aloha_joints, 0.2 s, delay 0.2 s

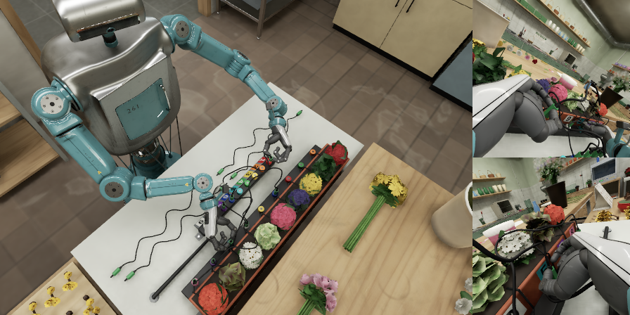R joints 50 6 -59 69 -26 -79 154, 669 -109 927, 84 19 -50, 23 -97 1, 9, tips 17 30 107, 18 64 108, 7 43 74. L joints 36 42 -30 87 106 -33 22, 588 174 1024, 9 -96 -26, -100 -8 -2, 1, tips 18 -35 106, 19 -57 108, 6 -45 63. Torso joints 336. Base. Camera 808 -325 1945, -30 40 -87, 74 67 5
[0.632, 0.725, -0.521, 1.514, 1.844, -0.569, 0.388, 0.01, 0.018, -0.035, 0.106, 0.019, -0.057, 0.108, 0.006, -0.045, 0.063, 0.877, 0.101, -1.034, 1.200, -0.459, -1.379, 2.695, 0.09, 0.017, 0.030, 0.107, 0.018, 0.064, 0.108, 0.007, 0.043, 0.074, 0.336, 0.000, 0.000, 0.000]

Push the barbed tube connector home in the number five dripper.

[0.632, 0.725, -0.521, 1.514, 1.844, -0.569, 0.388, 0.00, 0.020, -0.049, 0.099, 0.022, -0.041, 0.097, 0.006, -0.044, 0.063, 0.878, 0.104, -1.030, 1.198, -0.459, -1.370, 2.701, 0.01, 0.017, 0.034, 0.107, 0.019, 0.056, 0.108, 0.007, 0.043, 0.075, 0.336, 0.000, 0.000, 0.000]
